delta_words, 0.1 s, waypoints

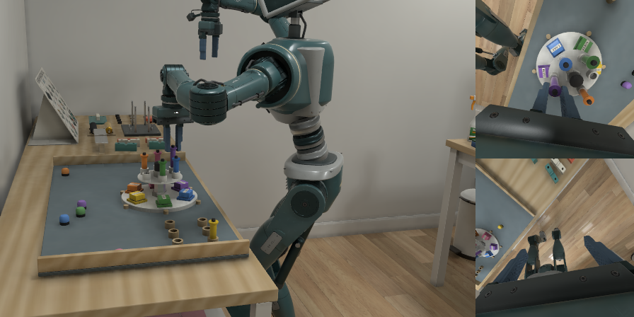R -99 168 1989, 0 100 0, 31 0 95, 110. L -173 396 1510, 0 100 -1, -87 0 -49, 23. Base. Camera 557, 1 27 96, 100 -4 0

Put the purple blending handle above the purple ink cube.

L left 1 down 5 tipaway 0 close 8 B500500500
